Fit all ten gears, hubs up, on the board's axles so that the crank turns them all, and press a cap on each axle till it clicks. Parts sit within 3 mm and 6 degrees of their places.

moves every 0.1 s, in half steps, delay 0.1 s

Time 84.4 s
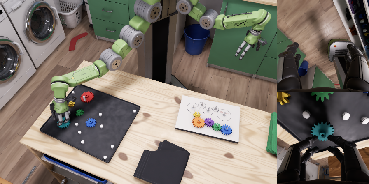C551 R377774430475595480562500422026t518479646i518521647m482520646r482479646e451723492 L662762538500600500414500450126t518574647i518426647m482426647r482574647e602726578

R500514502t500505500i500495500m500496500
Rt500501500i500498500m500499500r500501500
Rt500503499i500495499m500496499r500504499
R500502502
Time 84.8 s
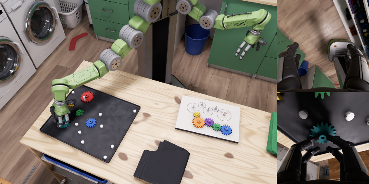C551 R376777429475595480562500422018t518483647i518517647m482517646r482483646e451723492 L662762538500600500414500450126t518574647i518426647m482426647r482574647e602726578

Rt500504499m500496499r500504499
Ri500495499m500497499r500503499
R500496502
R500490502
R500472502
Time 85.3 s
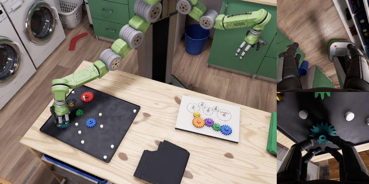C551 R376777429475595480562500422016t518484647i518516647m482512645r482488645e451723492 L662762538500600500414500450126t518574647i518426647m482426647r482574647e602726578

R502452502
R511434504500498500500
R525426504500492500500
R547436504500484500500
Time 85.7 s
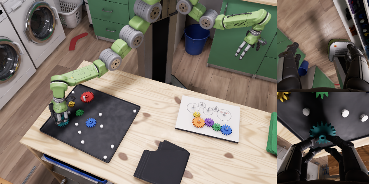C551 R377769429475595480563500422016t518484647i518516647m482512645r482488645e451722492 L662762538500600500414500450126t518574647i518426647m482426647r482574647e602726578

R568452505500476500500
R582472507502472498500
R586484506502472498500
R588494508502470498500
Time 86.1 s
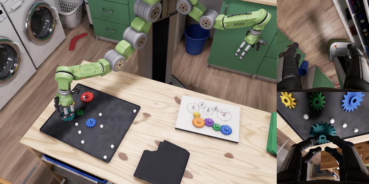C551 R389759430477594476573500432016t518484647i518516647m482512645r482488645e457727494 L662762538500600500414500450126t518574647i518426647m482426647r482574647e602726578

R588498508500470500500
R588500508500470498500
R588500508502470498500
R588498508502470498500
